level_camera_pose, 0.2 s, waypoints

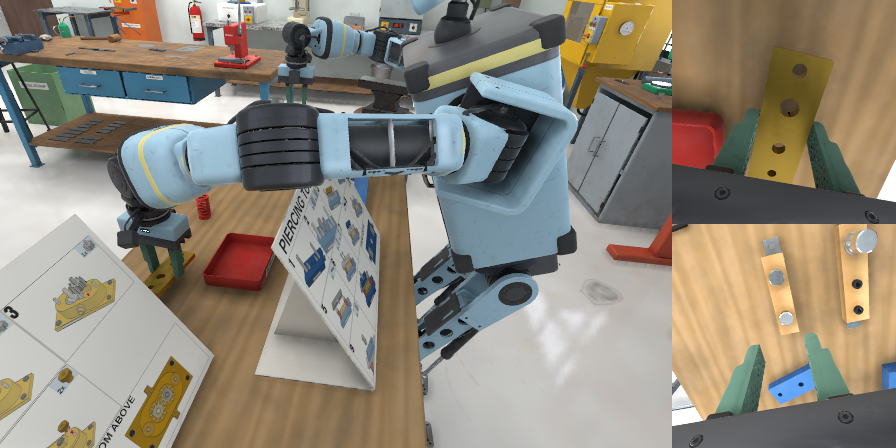R -113 368 1242, -1 100 0, 99 1 -12, 37. L -307 492 552, 0 100 1, -97 0 24, 44. Base. Camera 1380, 3 56 83, 100 -5 0
R472592560499600500599501488037 L423623388500600501403500524044 B500500500

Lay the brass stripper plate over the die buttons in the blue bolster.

R472592561 L428617402501600500402501522034
